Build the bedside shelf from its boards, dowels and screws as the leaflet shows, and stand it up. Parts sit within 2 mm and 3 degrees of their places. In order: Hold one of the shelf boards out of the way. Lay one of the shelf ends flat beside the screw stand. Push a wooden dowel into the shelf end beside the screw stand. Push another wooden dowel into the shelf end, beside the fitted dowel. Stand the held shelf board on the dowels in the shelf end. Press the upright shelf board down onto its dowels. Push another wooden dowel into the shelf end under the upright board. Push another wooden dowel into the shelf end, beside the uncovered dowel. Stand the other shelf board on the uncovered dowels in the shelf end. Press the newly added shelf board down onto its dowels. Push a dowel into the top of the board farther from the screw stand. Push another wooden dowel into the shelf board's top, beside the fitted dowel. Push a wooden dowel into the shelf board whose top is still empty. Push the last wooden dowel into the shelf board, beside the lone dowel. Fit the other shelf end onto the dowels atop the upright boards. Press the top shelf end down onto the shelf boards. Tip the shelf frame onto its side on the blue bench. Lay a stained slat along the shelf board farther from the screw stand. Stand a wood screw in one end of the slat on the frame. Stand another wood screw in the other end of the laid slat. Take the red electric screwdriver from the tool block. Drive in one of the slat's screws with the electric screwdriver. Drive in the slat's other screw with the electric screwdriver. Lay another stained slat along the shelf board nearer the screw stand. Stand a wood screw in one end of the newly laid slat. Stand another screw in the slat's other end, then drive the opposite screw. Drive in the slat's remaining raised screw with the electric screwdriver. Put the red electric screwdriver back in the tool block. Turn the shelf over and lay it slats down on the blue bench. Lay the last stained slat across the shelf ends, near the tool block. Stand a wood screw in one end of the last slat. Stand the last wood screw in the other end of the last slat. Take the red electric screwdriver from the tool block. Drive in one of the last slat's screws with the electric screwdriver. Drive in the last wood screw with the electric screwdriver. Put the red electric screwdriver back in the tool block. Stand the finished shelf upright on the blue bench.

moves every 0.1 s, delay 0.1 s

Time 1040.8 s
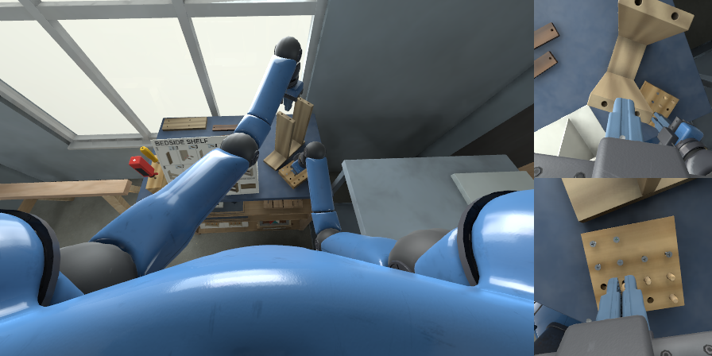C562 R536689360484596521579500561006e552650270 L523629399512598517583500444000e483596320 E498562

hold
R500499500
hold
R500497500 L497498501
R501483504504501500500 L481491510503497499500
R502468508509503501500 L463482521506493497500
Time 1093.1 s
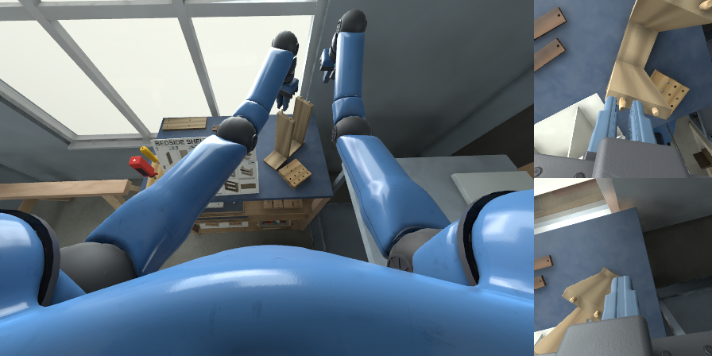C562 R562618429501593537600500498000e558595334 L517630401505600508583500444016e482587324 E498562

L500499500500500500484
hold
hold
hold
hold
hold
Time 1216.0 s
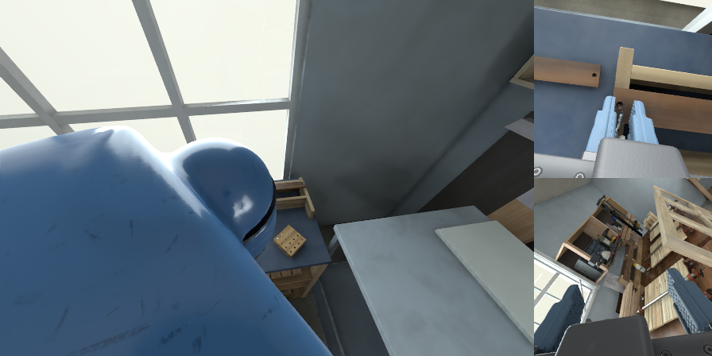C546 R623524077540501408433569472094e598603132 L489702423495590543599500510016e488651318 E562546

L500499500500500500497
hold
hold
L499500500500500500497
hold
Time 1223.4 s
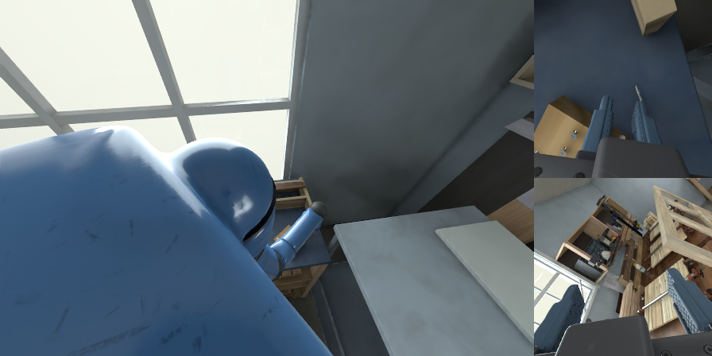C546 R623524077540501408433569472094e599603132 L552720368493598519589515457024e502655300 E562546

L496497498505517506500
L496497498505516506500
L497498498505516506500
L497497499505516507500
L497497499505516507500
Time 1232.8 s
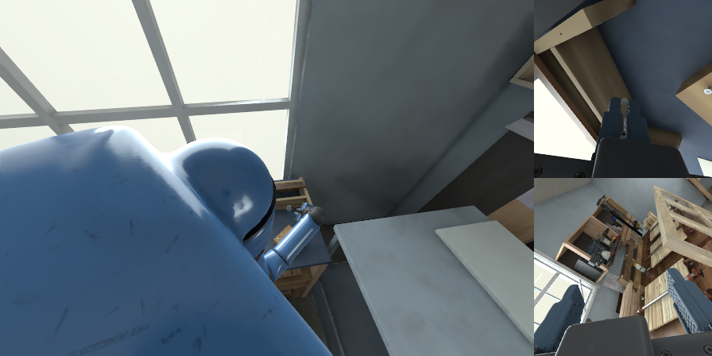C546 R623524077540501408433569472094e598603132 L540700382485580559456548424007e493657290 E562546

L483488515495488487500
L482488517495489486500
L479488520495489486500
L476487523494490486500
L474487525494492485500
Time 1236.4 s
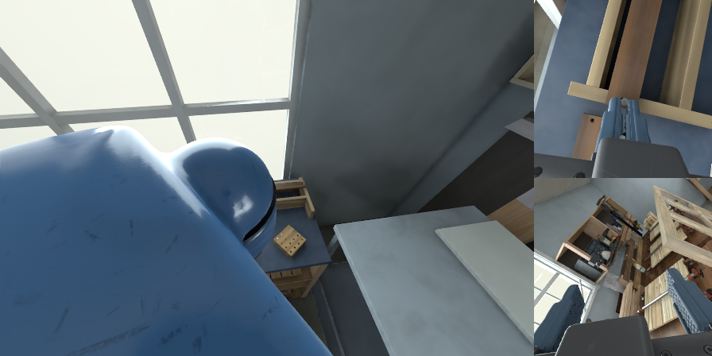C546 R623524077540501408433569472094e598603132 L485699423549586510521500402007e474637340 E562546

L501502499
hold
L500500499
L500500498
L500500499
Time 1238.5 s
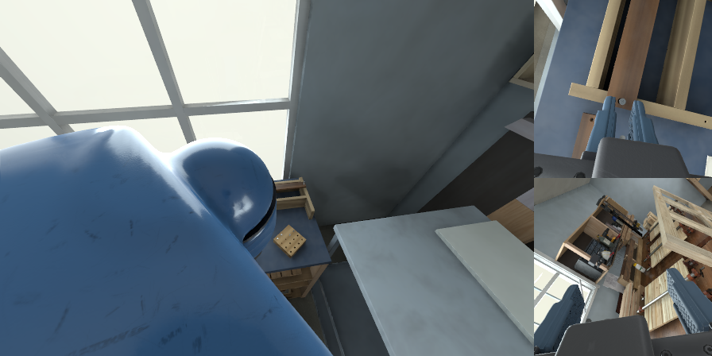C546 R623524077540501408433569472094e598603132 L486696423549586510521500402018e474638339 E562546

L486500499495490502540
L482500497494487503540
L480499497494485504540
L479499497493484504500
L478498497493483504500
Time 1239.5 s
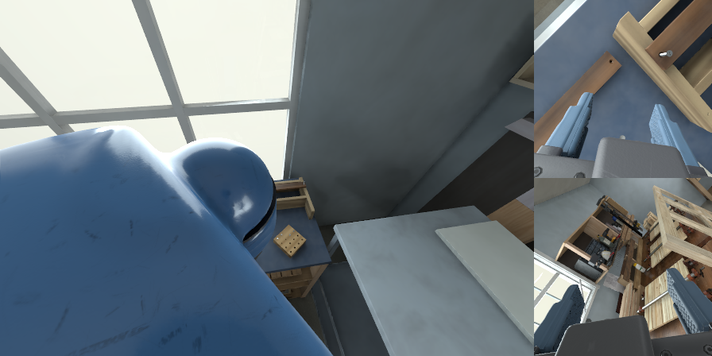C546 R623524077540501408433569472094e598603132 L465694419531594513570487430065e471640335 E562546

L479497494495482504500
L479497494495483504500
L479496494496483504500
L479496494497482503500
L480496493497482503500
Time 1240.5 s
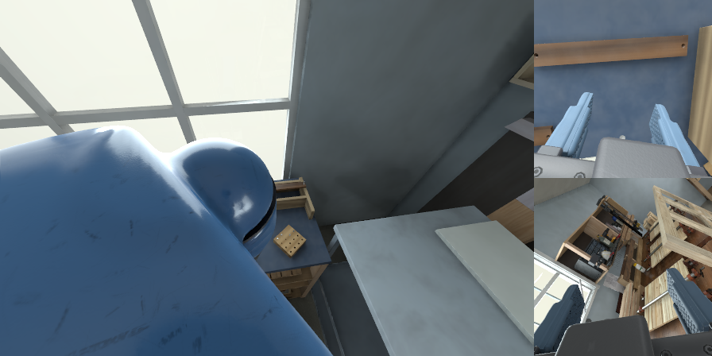C546 R623524077540501408433569472094e598603132 L442690412508599514600492494065e467642331 E562546

L484496492498485503500
L486496493499487503500
L489497495500489502500
L494499497500494501500
L498499499
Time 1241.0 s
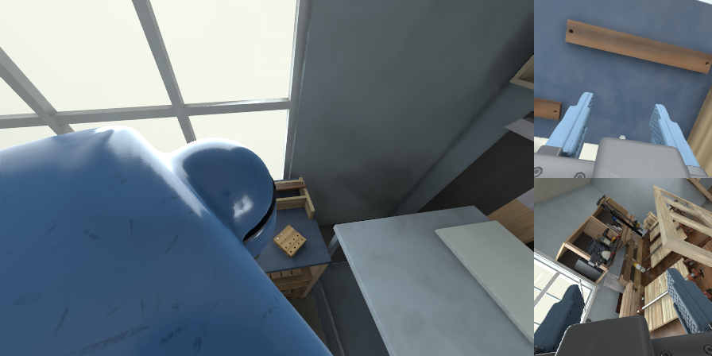C546 R623524077540501408433569472094e599603132 L434689408500599513598497520065e466643329 E562546

hold
hold
B500500501
B500500509
B500500524
B500499541
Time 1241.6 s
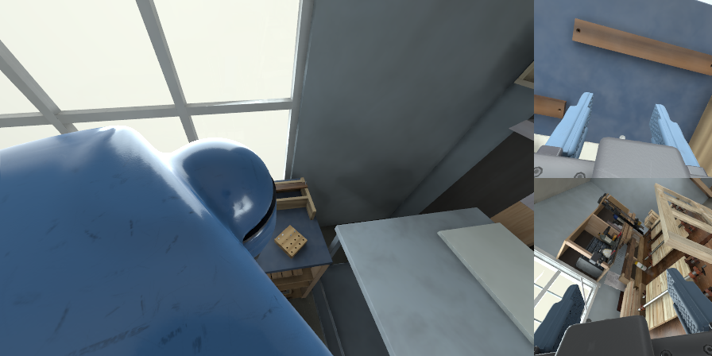C546 R623524077540501408433569472094e597603131 L434688408500599513598497520065e467643329 E562546

B500499553
B499499561
B499499564
B500499561
B500499553
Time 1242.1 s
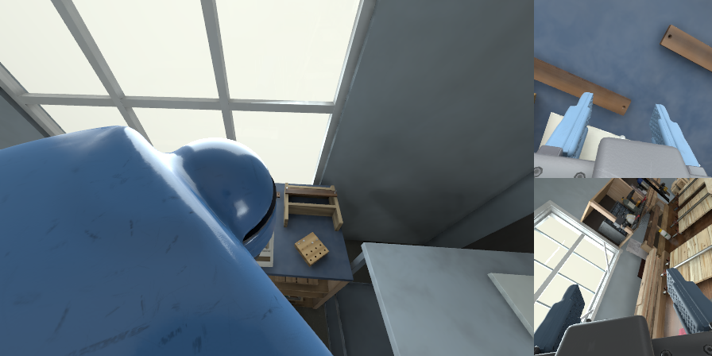C546 R623524077540501408433569472094e596603129 L434688408500599513598497520065e469643329 E562546

B499500541
B500500526
hold
hold
hold
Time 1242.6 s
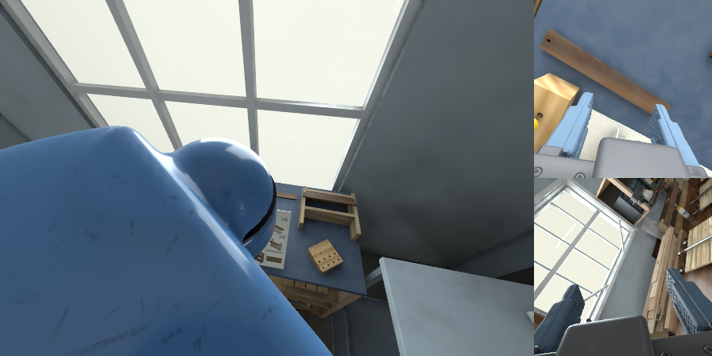C546 R623524077539501408433569472094e599603132 L434688408500599513598497520065e466643328 E562546

hold
hold
hold
hold
hold
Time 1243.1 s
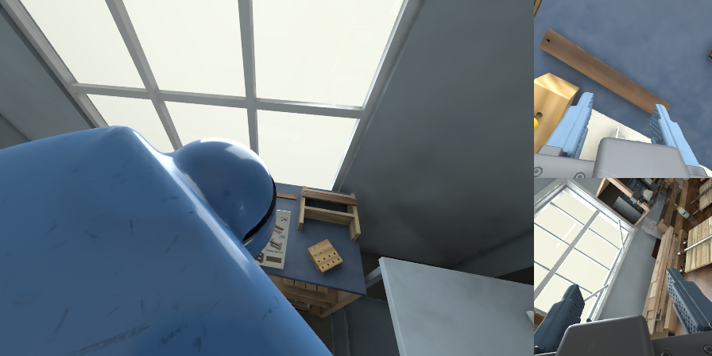C546 R623524077540501408433569472094e599603132 L434688408500599513598497520065e466643329 E562546

hold
L498496496501495501500
L495492493502489502500
L489485495503486503500
L484477498504485504500
L480470500506484504500
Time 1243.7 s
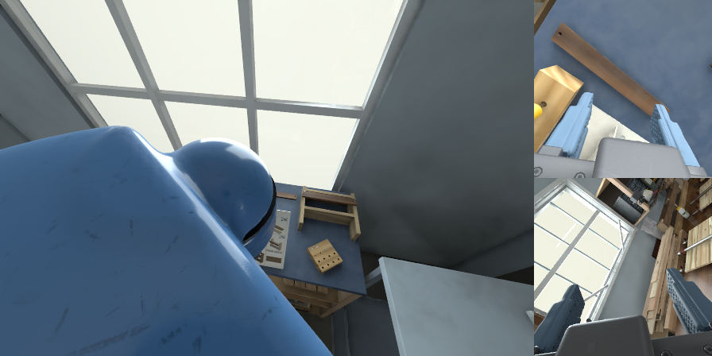C546 R623524077540501408433569472094e598603132 L431685406495599516594499533065e467645326 E562546

L478467501507484505500
L476465499507484505500
L474463497507484504500
L474464495507484504500
L475466492507484504500
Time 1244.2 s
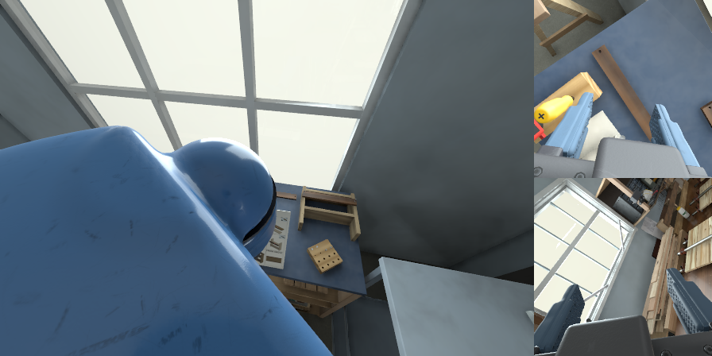C546 R623524077540501408433569472094e598603132 L419666405481595524579501561065e464644327 E562546

L475470487507483503500
L477475483506483503500
L479482477505483503500
L482490472504483502500
L486501465503482500500
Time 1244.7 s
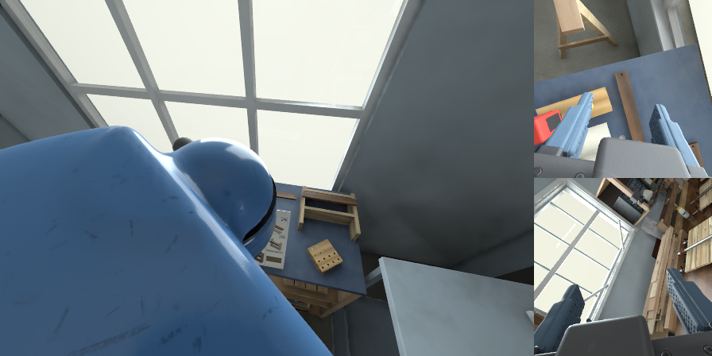C546 R623524077540501408433569472094e599603132 L406651397466590527556496583065e460643325 E562546

L490510460501482499500
L496520458499483499500
L502527457497485498500
L507529460496488497500
L509528464496490497500
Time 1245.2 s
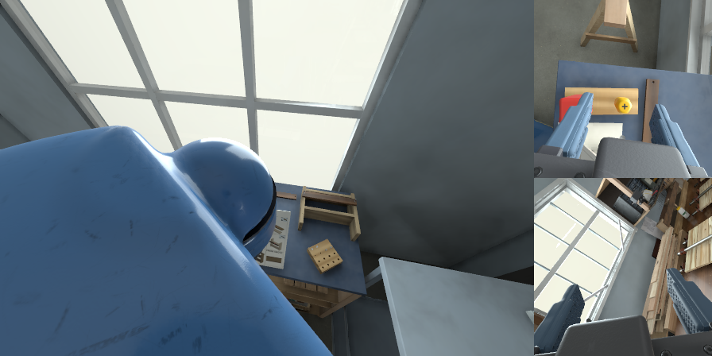C546 R623524077540501408433569472094e599603132 L402658375460590516526494596065e465650313 E562546

L509525469496493498500
L508520476496495498500
L505511487
L502503496499499499500
hold
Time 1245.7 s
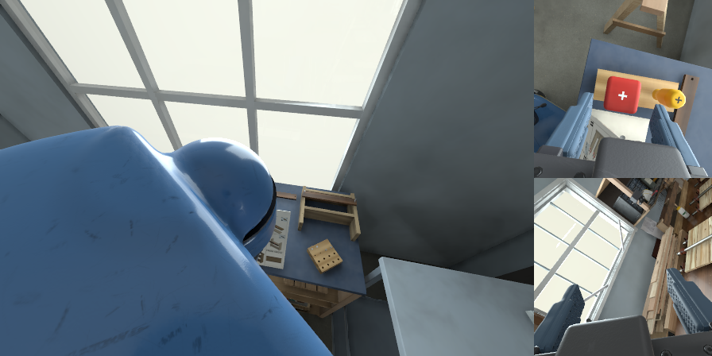C546 R623524077540501408433569472094e598603132 L406670360463593506514499599065e471655303 E562546

hold
hold
hold
L496509500
L492519501
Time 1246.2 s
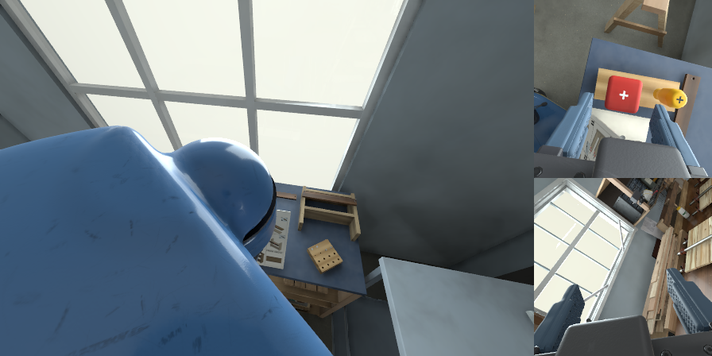C546 R623524077540501408433569472094e598603132 L406670360463593505514500599065e471655303 E562546

L491522501
L492522502
L493519502
L494515501
L494514500500500501500
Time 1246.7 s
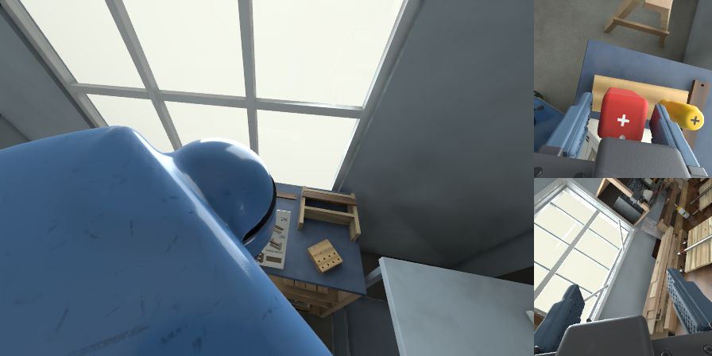C546 R623524077540501408433569472094e599603132 L402682361463593505514500599065e472655301 E562546

L495513500
L497508500
hold
hold
L500499501500500500460
L500500501500500500460
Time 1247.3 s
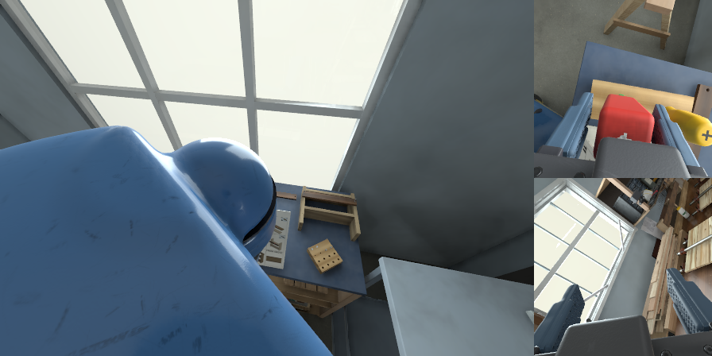C546 R623524077540501408433569472094e599603132 L400686361462593505514500599065e472655300 E562546

L500500500500500500460
L500500500500500500460
L500499500500500500460
L500499500500500500490
L500498500500500500490
L500490500500500500490
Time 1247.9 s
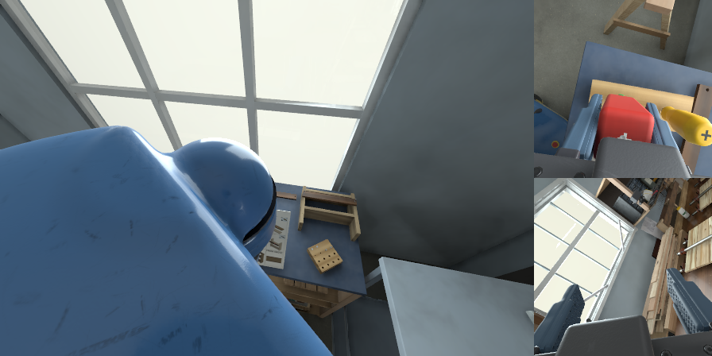C546 R623524077540501408433569472094e599603132 L400686361463593505514500599046e472655300 E562546

L500480500
L500476500
L500475499
L500476499
L500476500
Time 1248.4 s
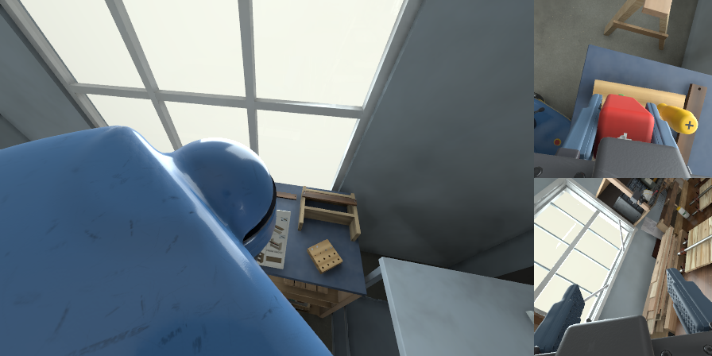C546 R623524077540501408433569472094e599603132 L400677361463593505514500599046e470654303 E562546

L500477500
L500479500
L500486500
hold
hold
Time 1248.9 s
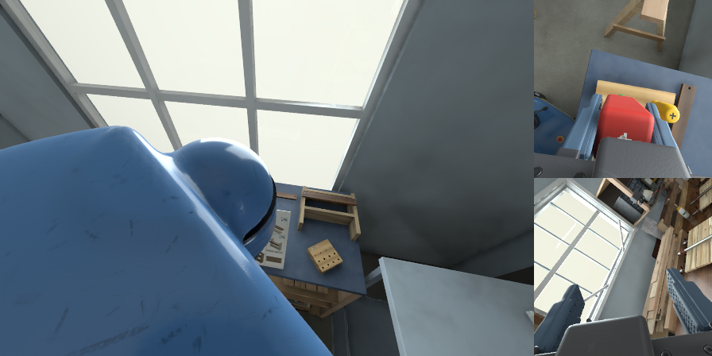C546 R623524077540501408433569472094e599603132 L400666361463593505514500599046e467653306 E562546

hold
L494491502499505502500
L488482504498511504500
L485477505497513505500
L485477507495514506500
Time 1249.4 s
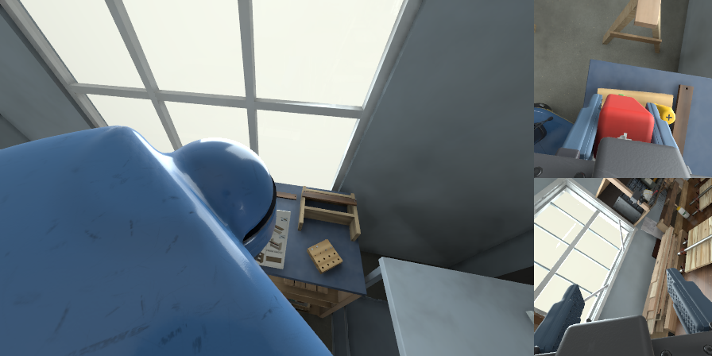C546 R623524077540501408433569472094e598603132 L396661362460591507524503597046e465652308 E562546

L486475511495515507500
L488475514495516508500
L492475518494516508500
L496477524494515507500
L502478531494515507500
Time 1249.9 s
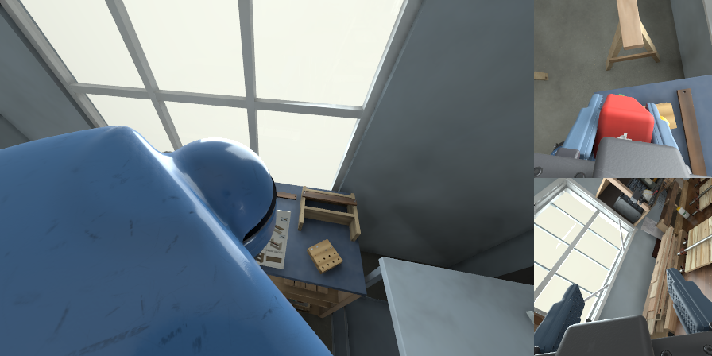C546 R623524077540501408433569472094e599603132 L390648370450586511550518585046e460648315 E562546

L508481538494516507500
L515484543494515507500
L522487546495513506500
L528490546496512504500
L532493544497511503500
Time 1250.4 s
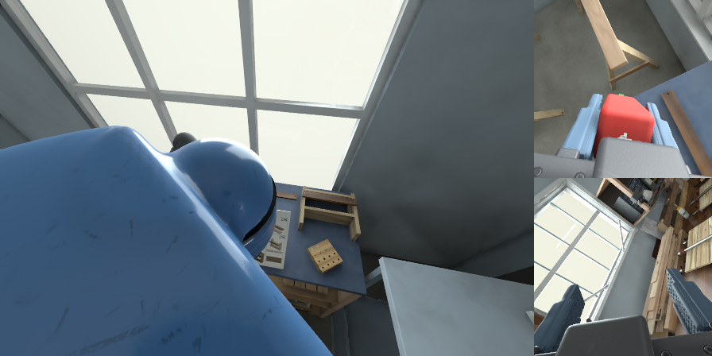C546 R623524077540501408433569472094e599603132 L398640393444581516568534565046e461642327 E562546

L535496541498510503500
L537498539498509503500
L539499537498508502500
L541500535499508501500
L543501532499508501500
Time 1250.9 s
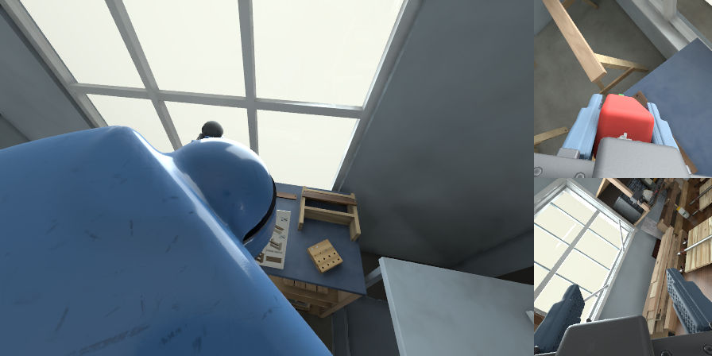C546 R623524077540501408433569472094e599603132 L418639416443579522576540550046e469637338 E562546

L545501531499508501500
L546502528500507501500
L547502526500507501500
L549503523500508501500
L550504522500507500500
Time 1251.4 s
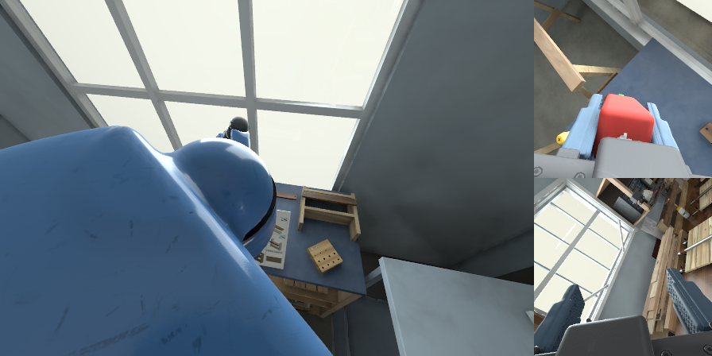C546 R623524077540501408433569472094e599603131 L443641432445578529582543538046e480634345 E562546

L550504519500507500500
L551504517500507500500
L552504515500508500500
L549504512500507500500
L530502506500504500500
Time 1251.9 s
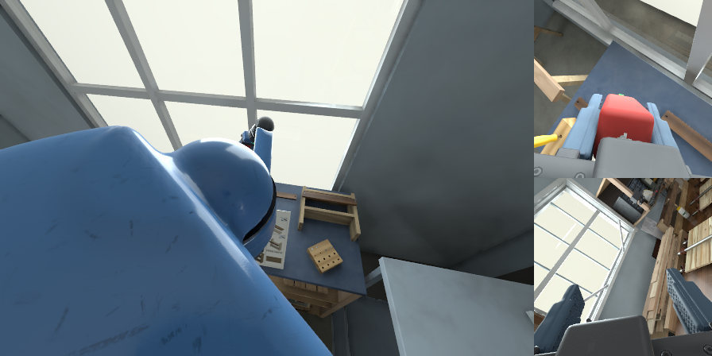C546 R623524077540501408433569472094e599603131 L472644442450578536586543526046e492631348 E562546

L509499501
L499498499
hold
hold
hold
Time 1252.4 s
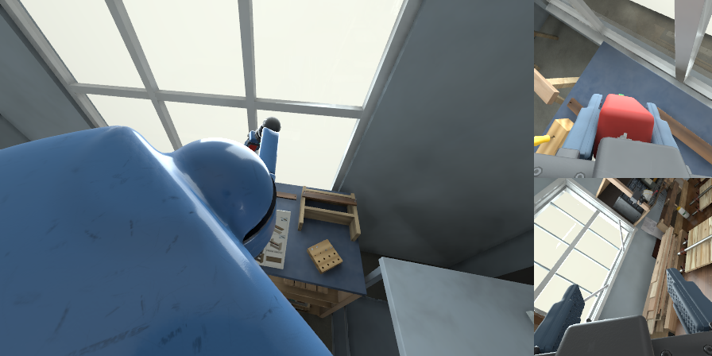C546 R623524077540501408433569472094e599603132 L477645444451579537587543525046e496630349 E562546

hold
L500498499
hold
hold
hold
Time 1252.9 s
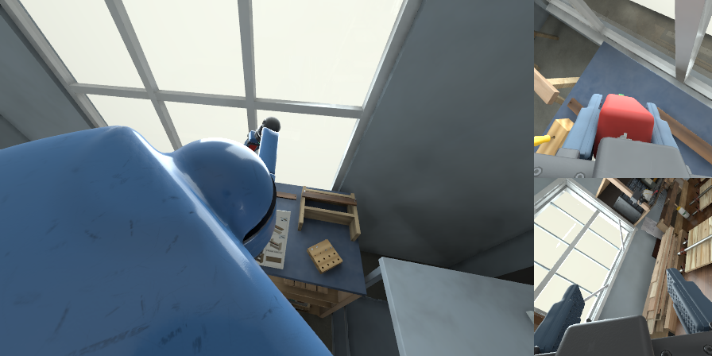C546 R623524077540501408433569472094e598603132 L477645443451578537587543525046e495630349 E562546

L523501503500503500500
L547504507499507499500
L556505506499508499500
L556506504500508499500
L556506501499508499500
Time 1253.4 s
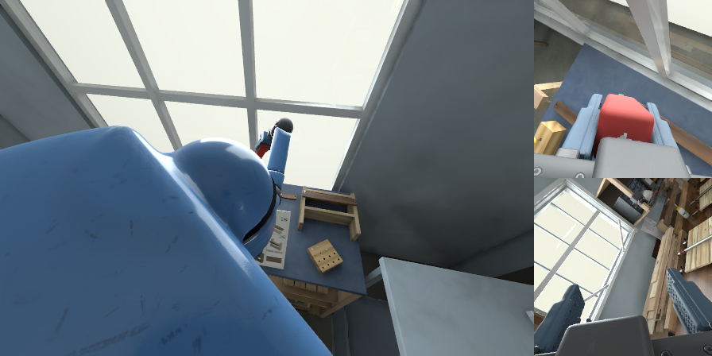C546 R623524077540501408433569472094e598603131 L499647446456580542590542514046e504627349 E562546

L555505499499508499500
L554505497499508498500
L553506495499508498500
L553505493499509498500
L554506491498509498500
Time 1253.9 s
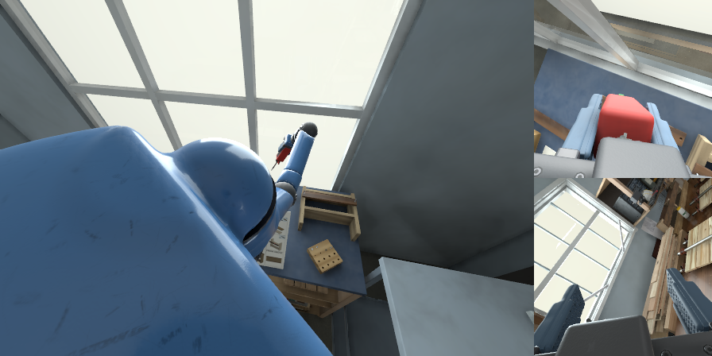C546 R623524077540501408433569472094e599603132 L529651445465582546592539499046e517624348 E562546

L555506488498509498500
L554505486498509497500
L552504485497509497500
L551505483497510497500
L551504480497510497500
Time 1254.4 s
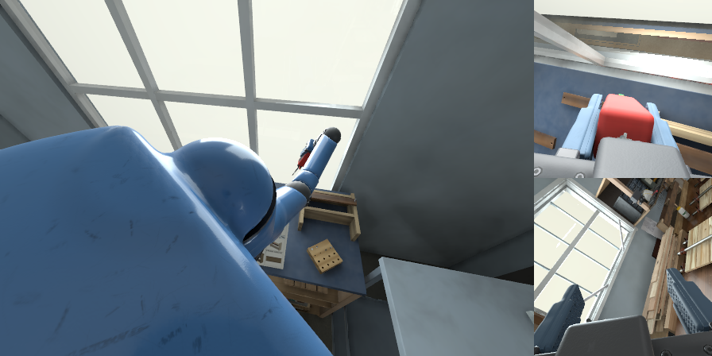C546 R623524077540501408433569472094e598603132 L559655437478585547592534481046e528620345 E562546

L551503479496510497500
L551502478496511496500
L551502476496512496500
L550501473495513496500
L549499472495513495500
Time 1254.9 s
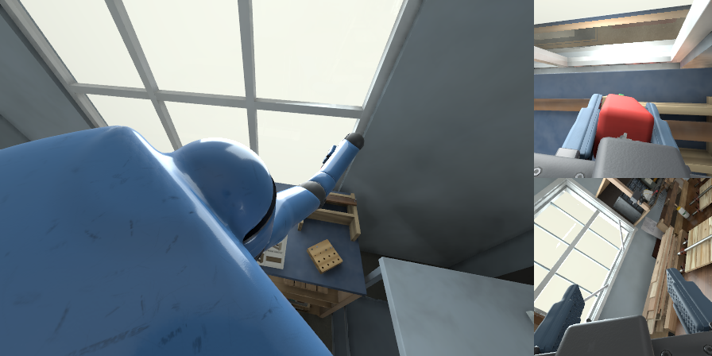C546 R623524077540501408433569472094e598603132 L585658426492590544588527461046e536616341 E562546

L548497472494514495500
L547495471493515494500
L546491472494516493500
L542490473494516493500
L539486475495516493500
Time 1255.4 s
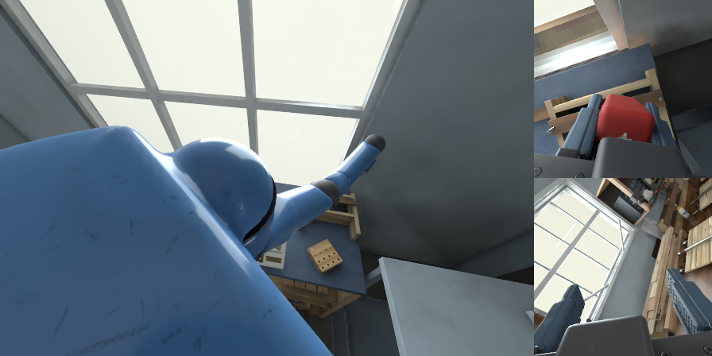C546 R623524077540501408433569472094e598603132 L612656410513594532575512435046e545610338 E562546

L533486479496516493500
L523494485496512494500
L511504492498506497500
L504504498
L500500500500501499500
